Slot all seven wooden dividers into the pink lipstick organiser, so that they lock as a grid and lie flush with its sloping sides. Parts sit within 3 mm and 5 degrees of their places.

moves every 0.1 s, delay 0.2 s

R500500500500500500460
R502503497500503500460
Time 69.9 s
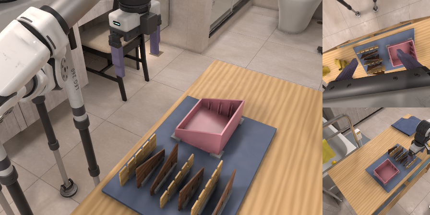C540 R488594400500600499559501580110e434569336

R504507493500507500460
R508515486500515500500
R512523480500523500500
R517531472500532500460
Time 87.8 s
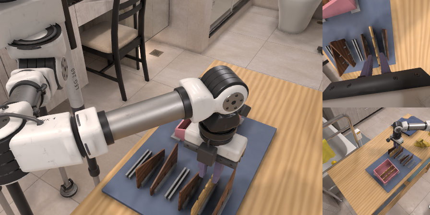C540 R527637353500600499585500448020e441589330

R500522500
R500516500
R500509500
R500503500
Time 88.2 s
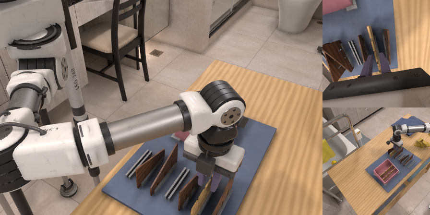C540 R527645353500600499585500448020e440593329

hold
R500500500500500500480
hold
R500500500
hold
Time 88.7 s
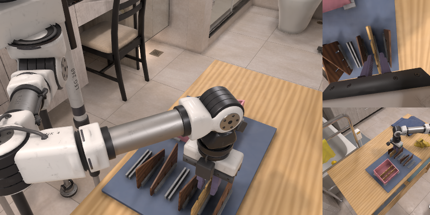C540 R527646353500600499585500448020e440594329

hold
hold
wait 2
R500493500
R500485500
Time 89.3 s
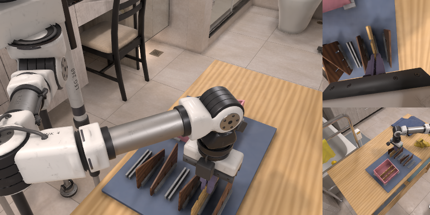C540 R527646353500600499585500448003e440594329

R500474500
R501467502
R503461510
R505461520
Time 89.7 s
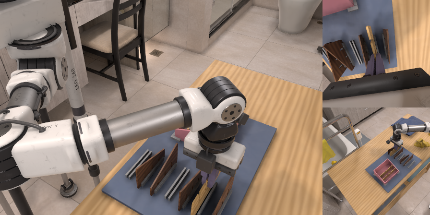C540 R528637353500600499585500448003e441589330

R509467534
R513475546
R516486556
R518494562
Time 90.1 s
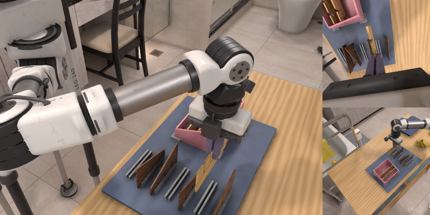C540 R531624365500600499585500448003e448581334

R519500564
R519503563
R517506558
R514507550e534502519
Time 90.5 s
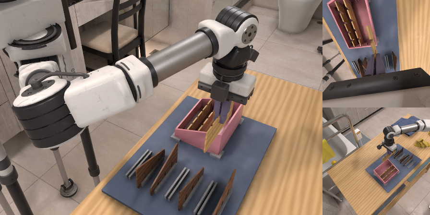C540 R538623390499600499585500448003e463577341

R510507537e525504514
R507506525
R504503513
hold
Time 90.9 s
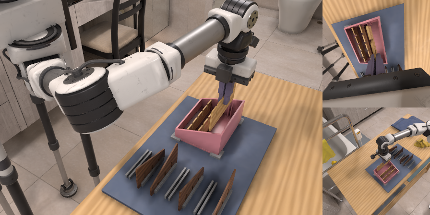C540 R542626406500600499585500448003e474577348

hold
hold
hold
R500502499
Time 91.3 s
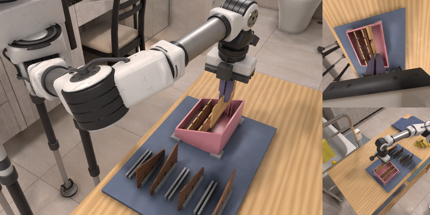C540 R543626407500600499585500448003e475577348

R500505499
R500509499
R500512500
R500515500
R500518500
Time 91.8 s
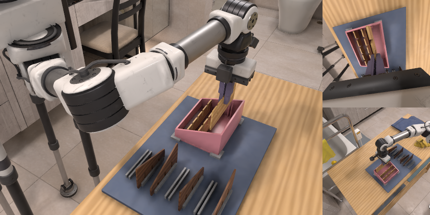C540 R543628407500600499585500448003e475579348

R500520500
R500520500
R500519500
R500519500
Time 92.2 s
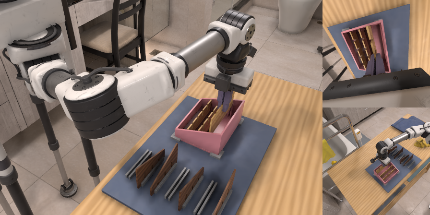C540 R543636407500600499585500448003e476582347

R500517500
R500514500
R500510500
R500507500
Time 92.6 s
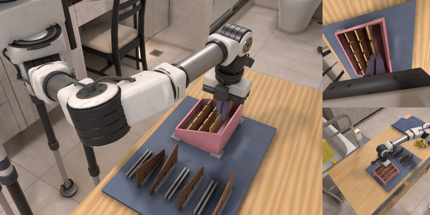C540 R543643407500600499585500448003e476585346

hold
hold
R500502500501500500517
hold
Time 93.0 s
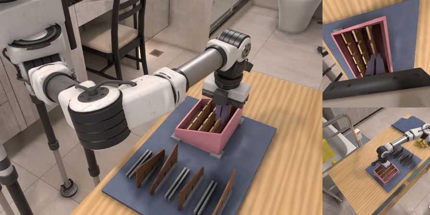C540 R543645407500600499585500448003e476586346

hold
hold
hold
hold
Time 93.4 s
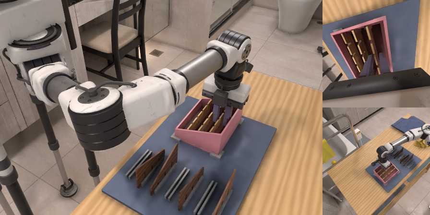C540 R543646407500600500585500448020e476587346

R500498500
R500493500
R499485499
R493477494
R484473488
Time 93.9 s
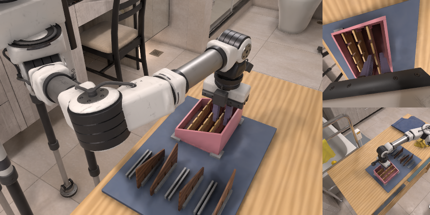C540 R542644407500600500585500448020e476585346

R470478478
R459486470
R449494461
R444498457
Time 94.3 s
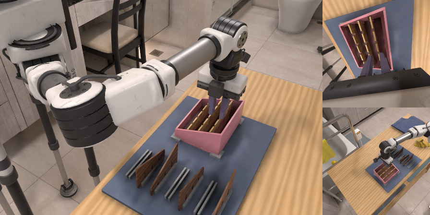C540 R534635401500600500585500448020e463581340

R440500455
R441501456
R445503459499500501500
R452505464
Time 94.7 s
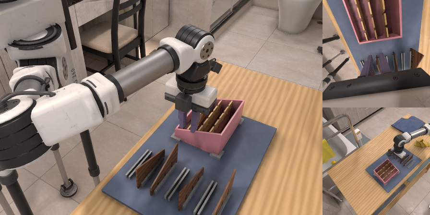C540 R512634384501600500585500448020e435584331

R464505473
R476505482
R488503491
hold
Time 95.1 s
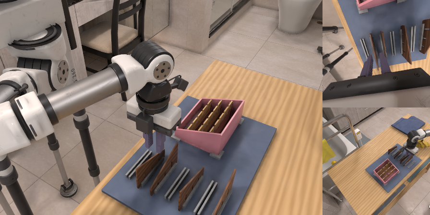C540 R495635371500600500585500448020e414589330

hold
hold
R500506499
R500513499
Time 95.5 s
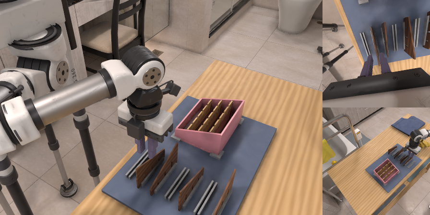C540 R493636369500600499585500448020e413589330

R500521500
R501525500
R500523500
R500518500
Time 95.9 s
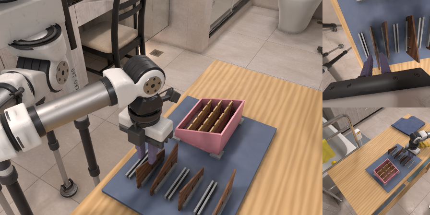C540 R493643369500600500585500448020e413593329

R500510500
hold
hold
R500500500500500500480
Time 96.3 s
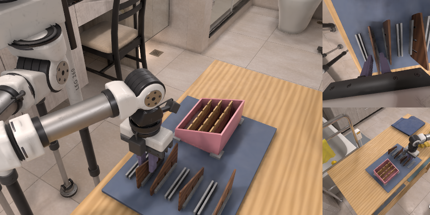C540 R493648369500600500585500448020e413595329

hold
R500500500
hold
hold
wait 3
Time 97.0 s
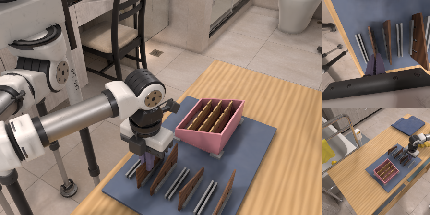C540 R493648369500600500585500448003e413595329

R500493500
R501485501500499500500
R504475504500496500500
R509467508500493500500
R517463516500486500500
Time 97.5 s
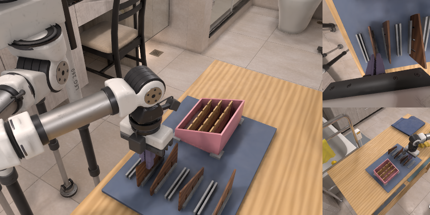C540 R493644369500600500586500449003e414592329

R525462524500479500500
R533467532500471500500
R539474538500466500500
R544486542500462500500
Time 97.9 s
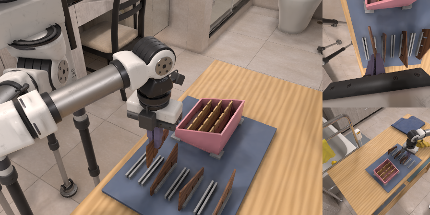C540 R501629377500600499595500469003e429585330

R548494545500460500500
R549500546500459500500e566493522
R549501546500459500500e561490527
R547500543500461499500e556495529
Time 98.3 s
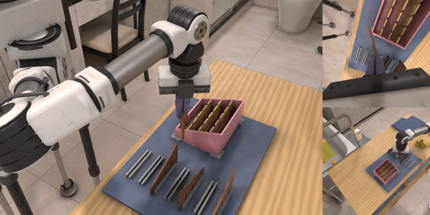C540 R519624394499600499598501522003e457583336

R544501541501463499500
R538502535501467499500
R533503530500472499500
R524502521500480499500
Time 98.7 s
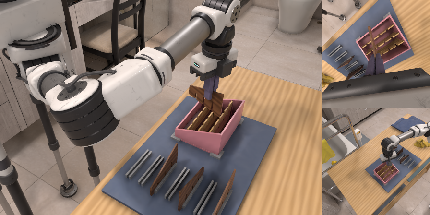C540 R537624411499600499573501569003e478583348

R516502514500487499500
R507501506
R502501502500498500500
R500500500
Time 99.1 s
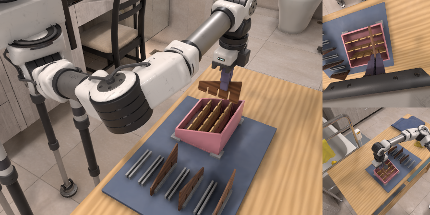C540 R546625419500600499552500585003e486584354

hold
hold
R501502500
R501504500
R501508500
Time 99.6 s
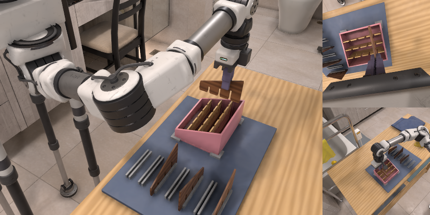C540 R546625419500600499552501586003e486584355

R500511500
R500514500
R500516500
R500518499
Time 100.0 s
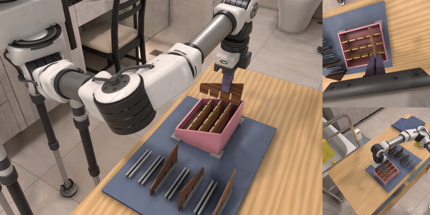C540 R546628419500600499552501585003e486586354

R500520499
R500520500
R500520500
R500519500
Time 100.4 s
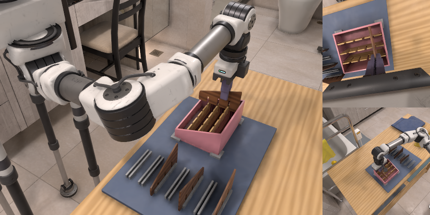C540 R546636419500600499552501586003e486590353

R500517500
R501515500
R500513499
R500510499
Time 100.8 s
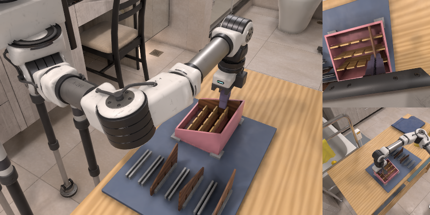C540 R546643419500600499552501586003e486593352

R500507500
hold
hold
R500500500
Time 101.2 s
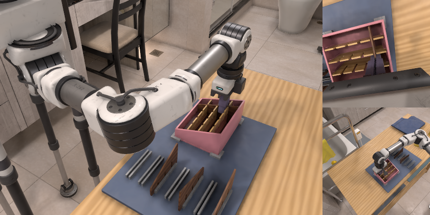C540 R546646419500600499552501586003e486595352

hold
hold
hold
R500500500500500500517
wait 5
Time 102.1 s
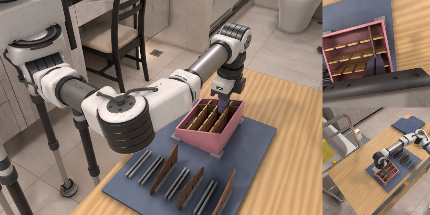C540 R546646419500600499552500586014e486595352

R500498500
R500492500
R501484500
R500476500
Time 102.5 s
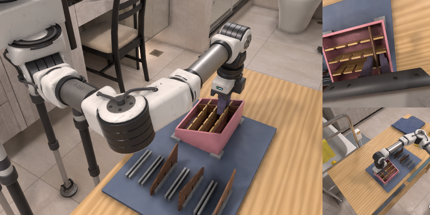C540 R546645419500600499552501586020e486594352

R497473497500503500500
R492476491500509500500
R485483483501517500500
R477492473500525501500
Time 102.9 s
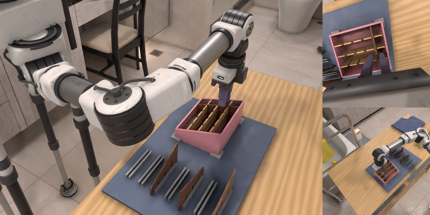C540 R545636418500600499556500583020e484589352

R470498465500532501500
R465500459500538500500
R462500455500542500500
R459500452500545501500
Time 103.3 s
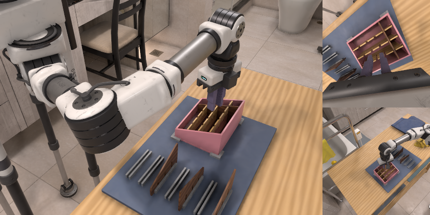C540 R534634405500600500585500553020e470586342

R459501452500545501500
R460501453500544501500
R463502456500541500500
R467503461500536501500
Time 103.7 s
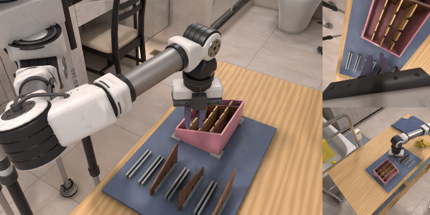C540 R518634386500600500600500494020e445584333

R473504468500530501500
R481504478500521501500
R488504486499513500500
hold
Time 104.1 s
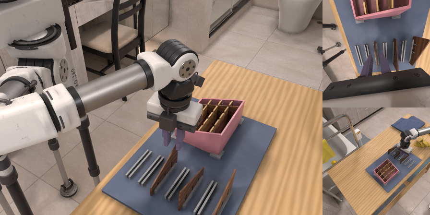C540 R507635373500600500588500452020e427583331

hold
R500500500
hold
hold
R500505500
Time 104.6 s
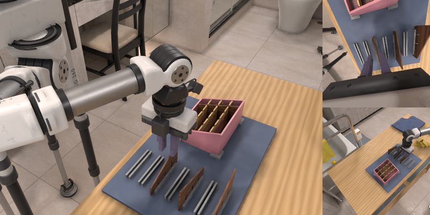C540 R505636371500600499586500448020e425582331

R500511500
R500519500
R500524500
R500525500
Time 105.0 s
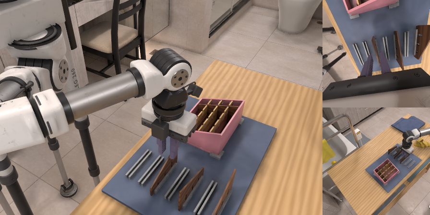C540 R505640371500600499586500448020e425584330

R500520500501501500500
R500511500
hold
hold
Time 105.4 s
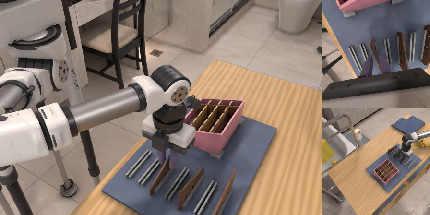C540 R505648371499600500585501448020e425588329

R500500500499500500480
hold
hold
hold
hold
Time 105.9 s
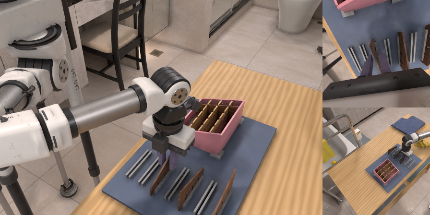C540 R505648371500600499585500448019e425588329

hold
hold
hold
R500492500
R501483501
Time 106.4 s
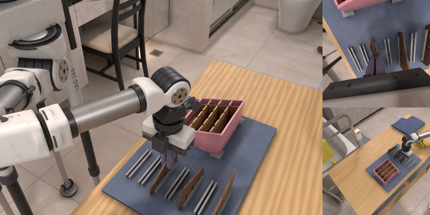C540 R505648371500600499585500448003e425588329

R504470504500505500500
R509463510501511500500
R516459519500520500500
R523460527500528500500e533477510
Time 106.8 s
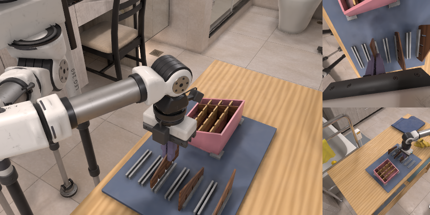C540 R507637373500600500581500442003e427582331

R529469534500536500500e544484511
R534480538501541500500e551495510
R536491541500545500500e555497514
R538497543500546500500e556500517
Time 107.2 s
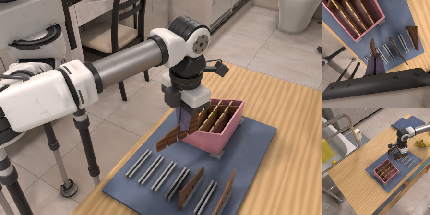C540 R518625385499600500547500412003e443575335

R537501543500546500500e553498521
R536501541500544500500e549500522
R531501536500540500500e541499522
R527501531500534499500e536507519
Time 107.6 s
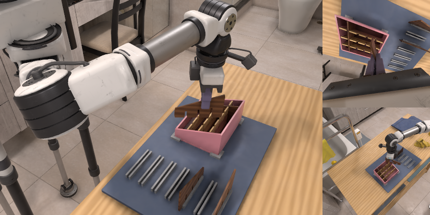C540 R532624402499600500486500401003e465574343

R520502522500526499500e526508514
R513502515500517500500
R506501507500509500500
R502500502
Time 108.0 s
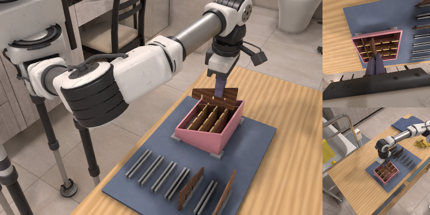C540 R541625412499600500450499413003e476576350

hold
hold
hold
R500502501
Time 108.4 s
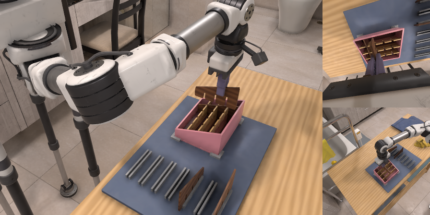C540 R541625412499600500448500415003e477576350

R500504501
R500508501
R500511500
R499514500
R499516500
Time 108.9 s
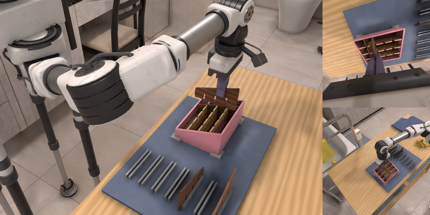C540 R541627413499600500448499415003e477577350

R500519500
R501520499
R500520500
R500520500
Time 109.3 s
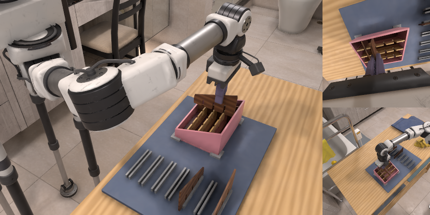C540 R541634413499600500448500415003e477580349

R500519500500500499500
R500518500
R500516499
R500513500
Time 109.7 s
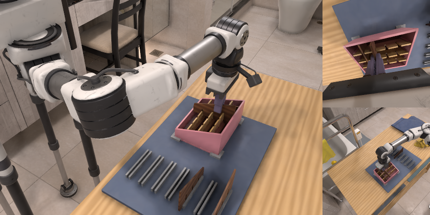C540 R541642413500600500448500415003e478583348

R500509500
R501506500
R501503500
hold
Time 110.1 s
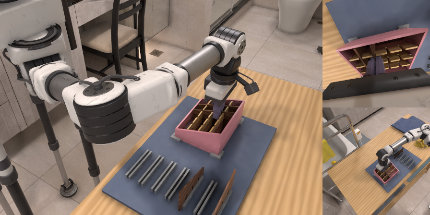C540 R541646413500600500448500415003e478585348

hold
R500500500500500500500
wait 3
R501501500500500500517
hold
hold
R500500500
